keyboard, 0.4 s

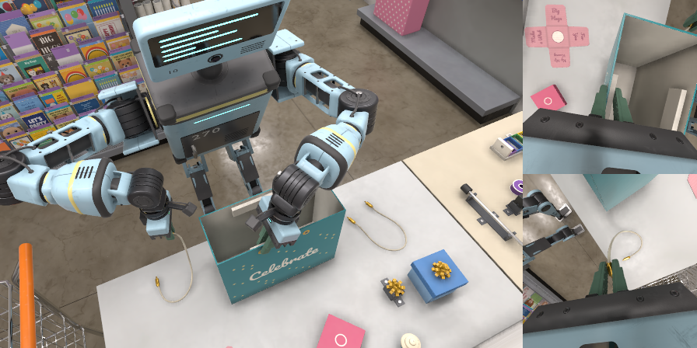R -291 839 455, 0 100 0, 11 0 -99, 10. L -36 777 382, -36 92 -16, -40 0 92, 13. Base. Camera 1043, -4 79 61, 100 5 0

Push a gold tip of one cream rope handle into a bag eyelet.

R> d52 r33 w37 q36 x10 L> x13
